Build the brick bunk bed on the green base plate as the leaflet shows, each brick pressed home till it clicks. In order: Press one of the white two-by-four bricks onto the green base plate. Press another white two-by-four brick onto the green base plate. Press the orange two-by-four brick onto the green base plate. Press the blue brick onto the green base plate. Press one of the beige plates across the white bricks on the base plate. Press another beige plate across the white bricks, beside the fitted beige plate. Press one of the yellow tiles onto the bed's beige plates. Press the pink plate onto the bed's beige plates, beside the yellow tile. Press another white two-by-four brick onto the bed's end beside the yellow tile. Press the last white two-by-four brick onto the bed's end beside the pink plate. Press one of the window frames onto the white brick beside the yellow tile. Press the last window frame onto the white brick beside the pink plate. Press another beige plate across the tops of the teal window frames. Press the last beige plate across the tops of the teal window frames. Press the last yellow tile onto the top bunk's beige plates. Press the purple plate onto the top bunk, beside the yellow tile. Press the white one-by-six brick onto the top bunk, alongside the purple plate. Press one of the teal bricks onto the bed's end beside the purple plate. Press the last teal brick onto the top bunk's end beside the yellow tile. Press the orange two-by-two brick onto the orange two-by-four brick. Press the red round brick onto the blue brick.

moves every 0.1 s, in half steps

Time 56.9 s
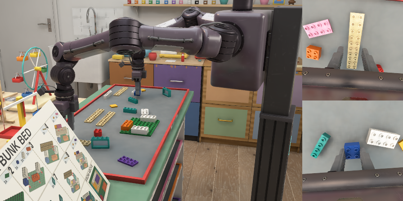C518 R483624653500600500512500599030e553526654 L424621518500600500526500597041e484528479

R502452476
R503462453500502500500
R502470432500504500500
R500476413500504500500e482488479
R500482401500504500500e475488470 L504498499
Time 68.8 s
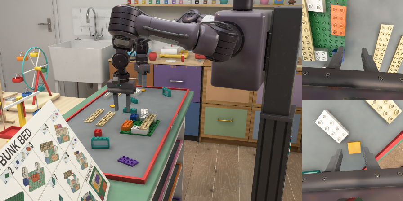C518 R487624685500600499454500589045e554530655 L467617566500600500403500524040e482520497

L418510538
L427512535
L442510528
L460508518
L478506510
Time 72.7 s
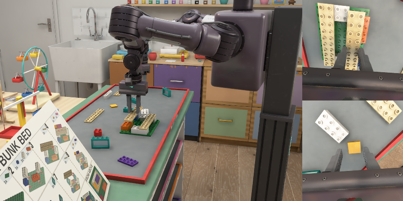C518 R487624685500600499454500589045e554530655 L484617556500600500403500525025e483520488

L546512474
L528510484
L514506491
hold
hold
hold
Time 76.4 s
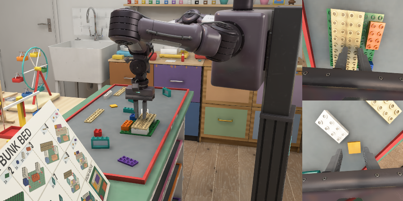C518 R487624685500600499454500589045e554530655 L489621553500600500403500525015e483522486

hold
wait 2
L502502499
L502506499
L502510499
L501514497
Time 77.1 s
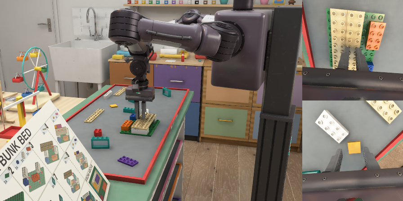C518 R487624685500600499454500589045e554530655 L489621553500600500403500525014e483523486

L501520497
L501526497
L501528497
L501524497500500500500
hold
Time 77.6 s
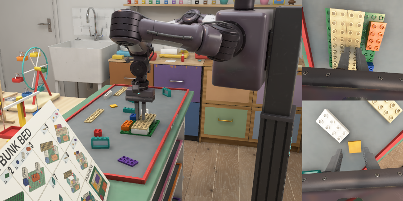C518 R488624685500600499454500589045e553531655 L489622553500600500403500525014e482523487

hold
hold
R501500504500498500500 L501514497
R500504506e492516494 L501504497
R501510504e492520494 L501502497
R504516499e492524494
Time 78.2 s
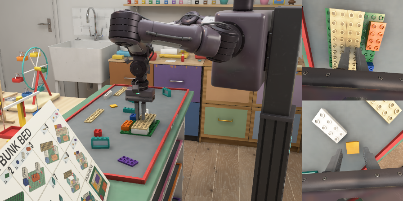C518 R487626686500600499453501588045e553533654 L489622553500600500403500525013e483523486

R506520498
R505520496
R503516497
R503510497
R503504497
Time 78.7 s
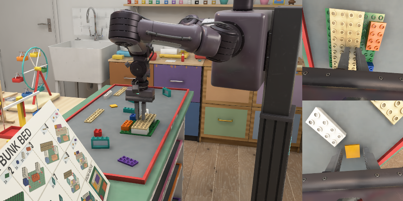C518 R487630686500600499453501588045e552537654 L489622553500600500403500525014e483523486

hold
hold
R504498499500500500475
hold
hold
R505500496
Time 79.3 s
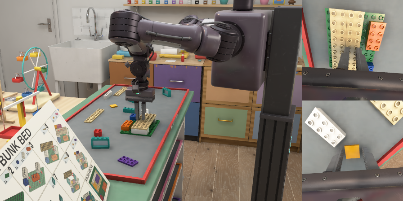C518 R487631687500600499453501588036e552537653 L489622553500600500403500525014e483523486

hold
hold
R503496497 L501500497
R503482497 L501488497
R503466497 L501474497
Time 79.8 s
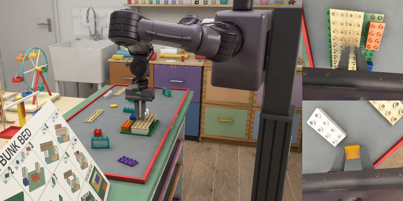C518 R487628686500600499453500588031e552536654 L489620553500600500403500525014e483523486

R506458498 L496470493
R507454496 L483474487500498500526
R506458485500502500500 L466480476500496500500e508488474
R506466473500504500500 L450484464500494500500e511492469
R505472452500508500500 L436488454500492500500e512498462
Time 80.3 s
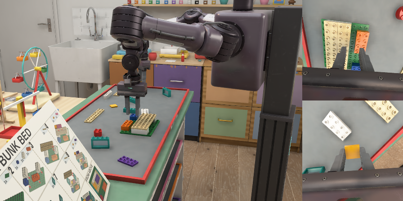C518 R488618682499600499455500589031e556529657 L480615547500600500402500521035e485520479

R506474430500512500500 L424490445500492500500e513500464
R508480413499514498500 L421492442500492500500
R508484400499516498500 L422496444500492500500
R507488396500518500500e501482497 L420500445499490503500
R507490396500518500500e495480491 L420500445499490503500
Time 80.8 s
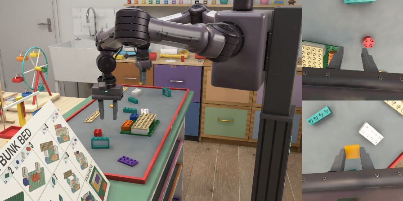C518 R489613657500600500469500595031e561523660 L457614531500600500401500512040e489521469

R508492394500516500500e487484486 L423500446500492500500
R508494394500516500500e481486481 L422504444500492500500
R507498396498518501500e476496481 L420506445501490502500
R507500396498518501500e473500477 L421508447499490503500
R508500398500518500500e468490469 L423508446498490501500
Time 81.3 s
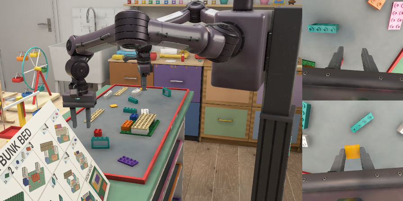C518 R491613627500600500485500599031e557520656 L435616515501600500400501504040e489522469

R508500398500518500500e464488462 L423510446501492502500
R509502396497518499500 L423514446501492502500
R509502396498518501500 L423516448499492503500
R508504400500516500500e459496448 L434518455498492501500
R508506400500516500500e459490440 L448520465498492501500
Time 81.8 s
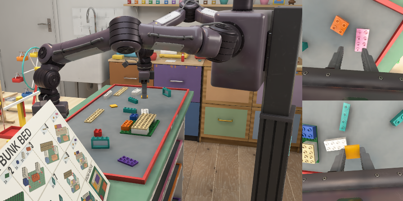C518 R493614598500600500502500600031e547518645 L414621501501600500400501496040e483527480

R508504398500518500500e459508442 L464520474
R507504396498518501500e459520440 L480516484501498502500
R507506396498518501500e460516433 L494506494
R508508400500516500500e465500423 L502500499
R508508413500514500500e474498429
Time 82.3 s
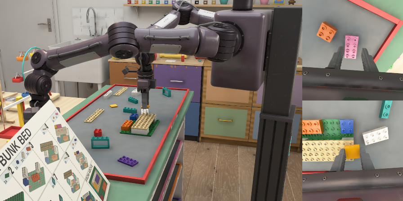C518 R494616570500600500519500598031e537519627 L409624498501600500400501494040e481532487

R507508428498512501500
R504510450498510501500 L505496503
R505510471
R504512488501502502500
R503512497
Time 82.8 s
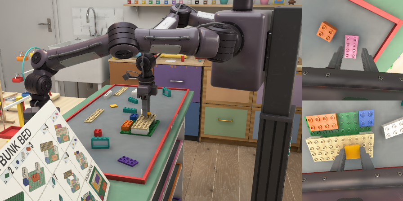C518 R495619559500600500525500597031e534522617 L409624498500600500400500494040e481532487

hold
R503500501
hold
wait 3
R501498504 L509498501
hold
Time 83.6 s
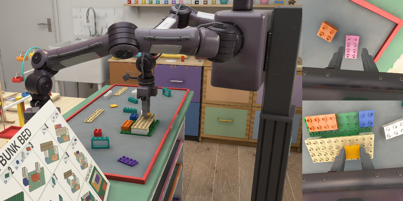C518 R495620560500600500525500597031e534522617 L410624498501600500400501494040e481532487

hold
R504504505
R506510504
R505510503 L506498500
R504508501
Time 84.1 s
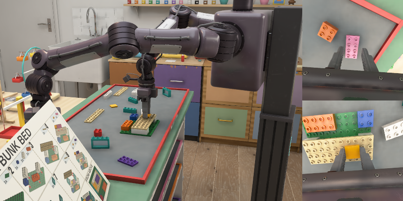C518 R495622560500600500525500597031e534523617 L410624498500600500400500494040e482532487

R503508501
R503508501
hold
R503506501
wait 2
R503504501
R503502501500500500510
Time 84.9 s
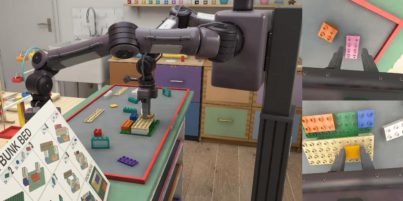C518 R495622560500600500525500597031e533524617 L410624498500600500400500494040e481532487

R503502501500500500508
hold
hold
R504500499
R504492499
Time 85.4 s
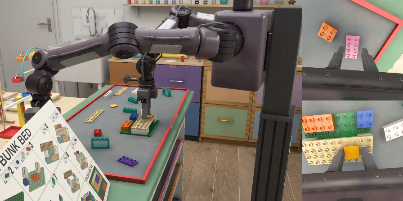C518 R495622560500600500525500597039e533524617 L410624498500600500400501494040e482532487

R504486501
R503488501
R503494501
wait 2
R503498501500500500475
hold
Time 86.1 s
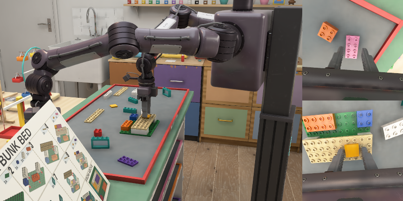C518 R495620560500600500525500597039e534523618 L410624498500600500400500494040e482532486

hold
hold
hold
hold
R503502501
R503506501
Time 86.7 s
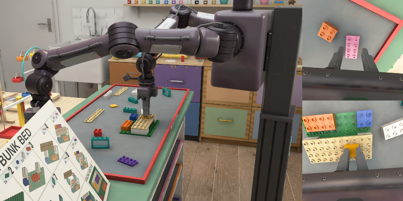C518 R495621560500600500525500597014e534523618 L410624498500600500400500494040e482532486

R503508501
R503510501
R503514501
R503518501
hold
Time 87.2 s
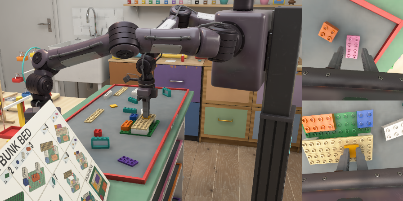C518 R495622560500600500525500597014e533524617 L410624498500600500400500494040e481532487

R504514501
hold
hold
R504508501 L505506503
R504502501 L506514506
L506518504
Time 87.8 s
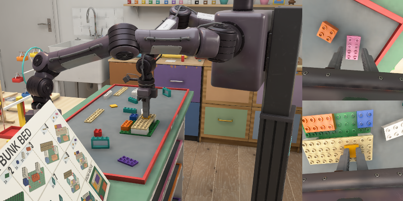C518 R495622560500600500525500597014e533524617 L410627499501600500400501494040e481533487

L507514502
L507510502
L504508501
hold
hold
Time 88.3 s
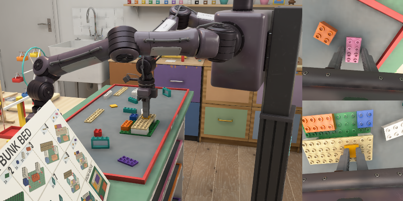C518 R495622560500600500525500597014e533524617 L410629499500600500400501494040e481535487

L506496500498500501475
L506498500
L504498501
hold
hold
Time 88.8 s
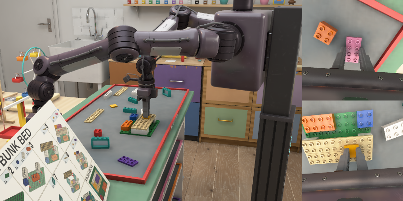C518 R495622560500600500525500597014e533524617 L410629499500600500400500494025e481535487

hold
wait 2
R503500501 L504494501
R503488501 L504480501
R503474503 L507462502
R503470509500504500500 L515452506
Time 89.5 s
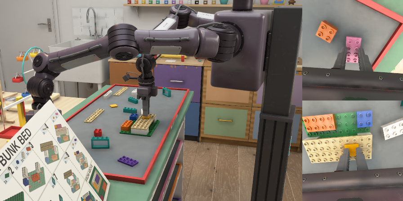C518 R495619560500600500525500597014e534522618 L410625499500600500400500494025e482532486

R503474520500508500532 L527450512
R500480536500516500500 L543454521500504500500
R495484553500524500500 L557462531500506500500
R493488568500530500500e516492541 L573470541502508499500
R493492578500534500500e523476543 L584478548502508499500
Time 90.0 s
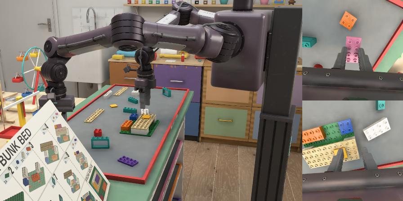C518 R494614572500600500542500591046e537519627 L422614506500600500400500499025e486524473

R492492583500536500500e523482543 L586482549500508500500
R492494583500538500500e521500544 L587486551499510498500
R494498582500538500500e521508544 L587492551499510498500
R492500583500536500500e522506539 L586496549499508498500
R492500583500536500500e520506535 L586498549501508497500
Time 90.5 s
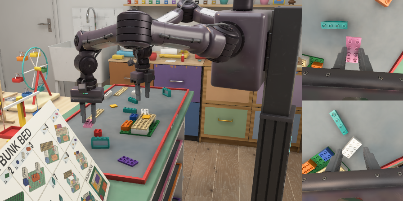C518 R490613595500600500572500570046e544518640 L446612520500600499400500507025e491522465

R492500583500538500500e519508532 L586500549502510499500
R492502583500538500500 L586502549500510500500
R492504581501536502500 L587504551500508500500e492490520
R492504583501536502500 L587506551499508498500e489484525
R492506583500538500500 L586506549501508497500e488492532
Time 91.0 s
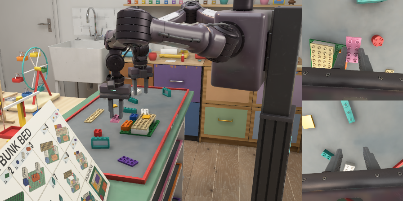C518 R487614618500600500592500540046e551520650 L469613534499600500401500515025e490520467

R492506583500538500500 L586508549500510500500e483496537
R492506581502536499500 L584508548500510500500e481498544
R492506583502536499500 L574508543502508499500e484502546
R492508583500536500500 L562510534500506500500e485502543
R492508581501538502500 L544510525500504500500e488500534
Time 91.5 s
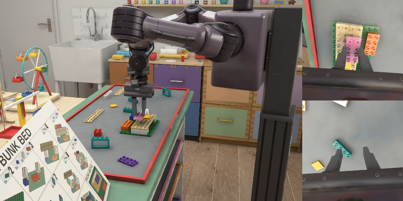C518 R484616642501600500600499504046e554523654 L490615547499600500403499523025e485520478

R492508581501538502500 L529510516
R492508581500536500500 L515510506
R493510578500536500500 L504508501
R493510566500532500500 L499504498
R495510554502526499500 L501500497500502500500
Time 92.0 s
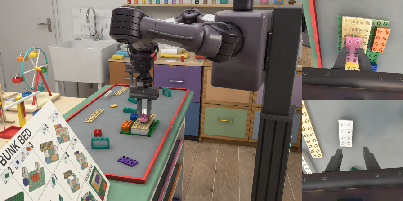C518 R481620664500600499595499470046e552529653 L493618549500600500403500524025e484521481

R498508539503518501500 L502500499
R499506523501510502500 L502500499500500500500
R502502512500506500500
hold
hold
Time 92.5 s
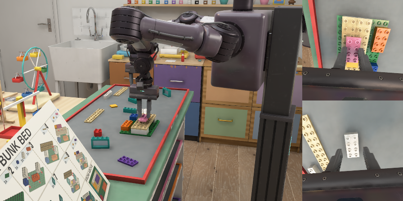C518 R480621670501600500592499460046e549532651 L493618549500600500403500524025e484521482

hold
L502498499
R505500496 L499498498
L497498499
hold
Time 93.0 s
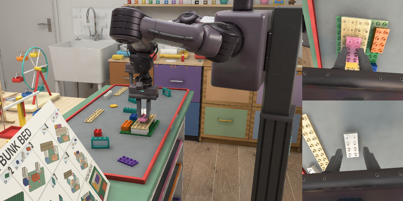C518 R480621670501600500592499460046e550532651 L493618549500600500403500524025e484521481

hold
hold
L499500496
L497502492500502500500
L498506494
L501508497
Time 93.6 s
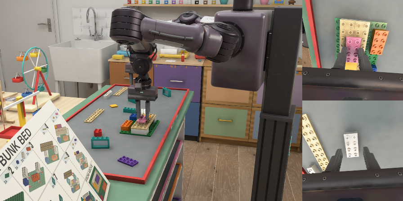C518 R480621670501600500592499460046e550532651 L492619548500600500403500525025e484521480

L502506499
L502502499
L503502501
L503502501
L503502501
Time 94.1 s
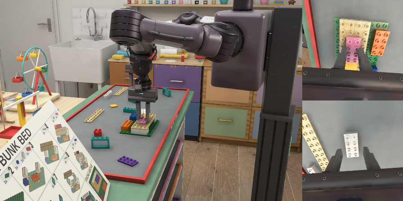C518 R480621670501600500592499460046e550532651 L492620548500600500403500525025e484522481

L502504499
L502510499
L502518499
L502524499
L501528497
